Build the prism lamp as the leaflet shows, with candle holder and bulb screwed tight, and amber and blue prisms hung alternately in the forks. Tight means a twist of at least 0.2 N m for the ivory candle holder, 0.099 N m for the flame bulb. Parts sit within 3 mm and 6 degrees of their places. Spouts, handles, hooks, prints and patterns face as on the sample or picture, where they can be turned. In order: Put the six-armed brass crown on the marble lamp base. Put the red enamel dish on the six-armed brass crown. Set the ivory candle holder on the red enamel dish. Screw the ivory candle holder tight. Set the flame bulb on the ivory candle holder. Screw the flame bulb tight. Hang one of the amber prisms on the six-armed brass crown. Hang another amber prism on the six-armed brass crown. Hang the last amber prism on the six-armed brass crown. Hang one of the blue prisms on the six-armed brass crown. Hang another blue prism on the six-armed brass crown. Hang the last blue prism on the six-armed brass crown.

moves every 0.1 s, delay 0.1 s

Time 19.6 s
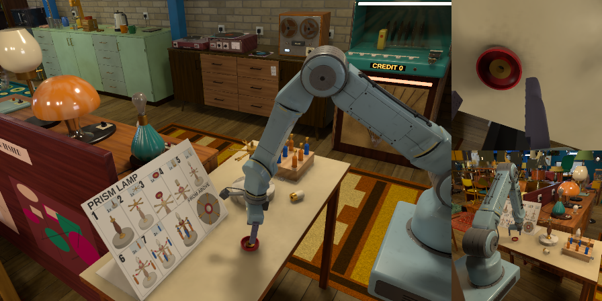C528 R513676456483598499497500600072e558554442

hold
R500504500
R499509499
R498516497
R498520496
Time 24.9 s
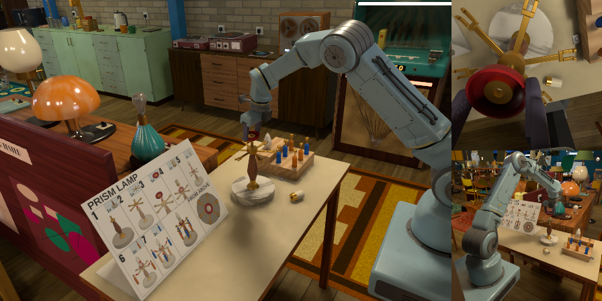C528 R523628521487598511564500577057e573544455

R500508501
R500508500
R500510500
R500511500
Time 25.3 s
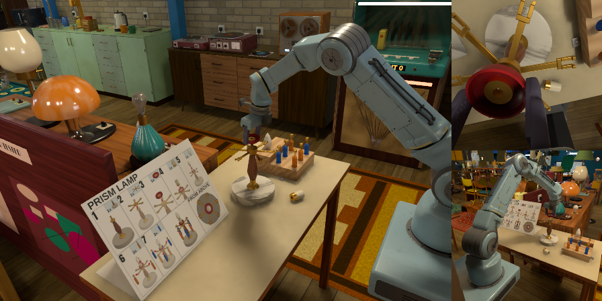C528 R524632522487598512564500577057e572546456

R500511500
R500509500
R500505500
R500502500
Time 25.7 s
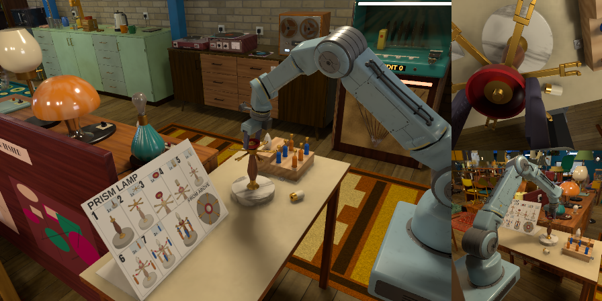C528 R523636522487598511564500577057e571548457

hold
hold
hold
R500500500500500500515
hold
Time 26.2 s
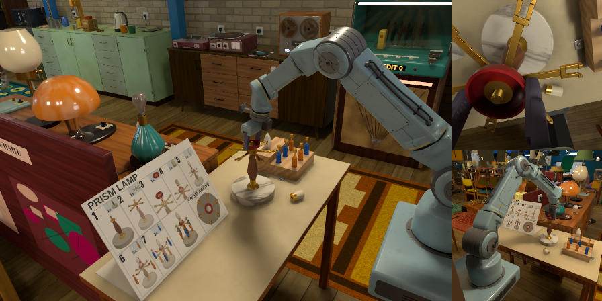C528 R523637522487598511564500577057e571548457

hold
hold
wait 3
R501499500
R502494501500501500500
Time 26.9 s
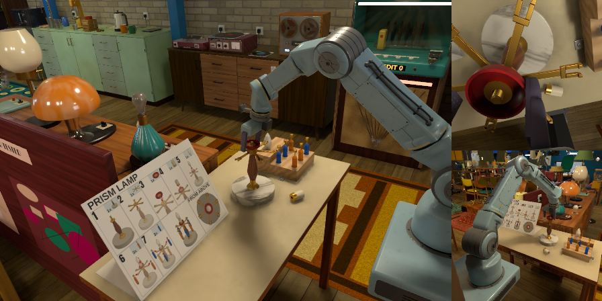C528 R523637522487598511564500577072e571548457

R502488501499502500500
R503480500498505499500
R505474499497510498500
R508471496496514498470
